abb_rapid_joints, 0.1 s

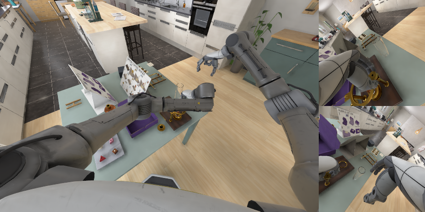R joints 62 40 -33 76 77 -77 -20, 784 -201 335, 0 0 -100, 55 84 0, 74, tips 11 6 134, 25 96 136, 7 96 135, -11 43 72. L joints 64 0 -71 70 27 -104 116, 656 -113 156, 0 -1 -100, -76 -65 1, 26, tips 15 -29 134, 25 -71 135, 7 -70 135, -11 -43 71. Torso joints 823. Base. Camera 133 6 736, 62 9 -78, 14 -99 0
T_ROB_R: MoveAbsJ [62.2,39.9,-33.2,76.3,77.3,-77.4,-20.3], vmax, fine, tool0;
T_ROB_R: g_MoveTo 73.6;
T_ROB_R: Set_thumb [11.3,6.0,134.1];
T_ROB_R: Set_index [25.3,95.8,135.6];
T_ROB_R: Set_middle [6.6,95.8,135.1];
T_ROB_R: Set_ring [-10.7,43.3,71.6];
T_ROB_L: MoveAbsJ [64.0,0.0,-71.2,70.1,27.1,-104.5,116.2], vmax, fine, tool0;
T_ROB_L: g_MoveTo 25.9;
T_ROB_L: Set_thumb [15.0,-28.6,134.1];
T_ROB_L: Set_index [25.3,-71.2,135.2];
T_ROB_L: Set_middle [6.8,-70.2,135.2];
T_ROB_L: Set_ring [-10.5,-43.4,70.9];
Set_torso [822.9];
Set_base [0.0,0.0,0.0];

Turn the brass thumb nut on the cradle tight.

T_ROB_R: Set_index [25.3,95.9,135.6];
T_ROB_R: Set_middle [6.6,96.3,135.1];
T_ROB_R: Set_ring [-10.7,43.3,71.9];
T_ROB_L: MoveAbsJ [64.2,-0.2,-71.5,69.8,27.1,-104.6,116.0], vmax, fine, tool0;
T_ROB_L: g_MoveTo 24.0;
T_ROB_L: Set_thumb [14.9,-26.4,133.8];
T_ROB_L: Set_index [25.3,-67.1,135.2];
T_ROB_L: Set_middle [6.8,-65.2,135.2];
T_ROB_L: Set_ring [-10.5,-43.4,71.0];
Set_base [0.0,-0.1,0.0];
